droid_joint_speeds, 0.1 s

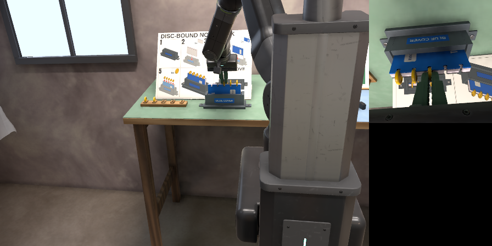R joints -32 44 97 -49 20 76, 604 222 112, 49 0 -87, 0 100 0, 4. Torso joints 464. Base. Camera -708 87 551, 88 21 -42, 20 -98 -7

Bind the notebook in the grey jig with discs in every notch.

[-0.02, -0.04, -0.05, 0.16, 0.07, -0.16, 1.00, 0.000, 0.000, 0.000, 0.00]
